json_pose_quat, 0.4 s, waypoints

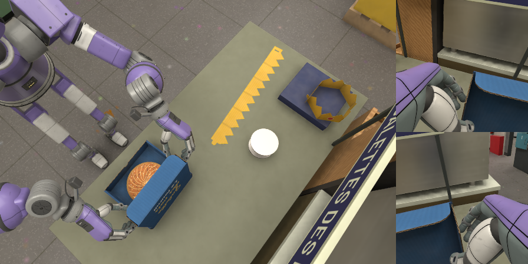R 650 -111 220, 28 57 -78, 89 -46 -2, 32, tips 15 25 124, 21 76 124, 4 67 125, -13 67 122. L 648 109 221, 30 -56 -77, -87 -49 1, 30, tips 15 -25 124, 21 -73 125, 4 -67 125, -12 -66 121. Base. Camera 825 -4 1018, -20 25 -95, 79 61 0
{"right": {"position": [0.650, -0.111, 0.220], "rotation": [0.181, -0.806, -0.488, -0.282], "gripper": 0.032, "thumb": [0.015, 0.025, 0.124], "index": [0.021, 0.076, 0.124], "middle": [0.004, 0.067, 0.125], "ring": [-0.013, 0.067, 0.122]}, "left": {"position": [0.648, 0.109, 0.221], "rotation": [0.175, 0.812, -0.475, 0.290], "gripper": 0.030, "thumb": [0.015, -0.025, 0.124], "index": [0.021, -0.073, 0.125], "middle": [0.004, -0.067, 0.125], "ring": [-0.012, -0.066, 0.121]}, "base": [0.000, 0.000, 0.000]}

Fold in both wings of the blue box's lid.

{"right": {"position": [0.650, -0.115, 0.220], "rotation": [0.225, -0.721, -0.604, -0.253], "gripper": 0.027, "thumb": [0.015, 0.026, 0.124], "index": [0.021, 0.068, 0.125], "middle": [0.004, 0.067, 0.126]}, "left": {"position": [0.647, 0.113, 0.221], "rotation": [0.216, 0.732, -0.591, 0.261], "gripper": 0.027, "thumb": [0.015, -0.026, 0.124], "index": [0.021, -0.068, 0.125], "middle": [0.004, -0.068, 0.125], "ring": [-0.012, -0.067, 0.121]}}
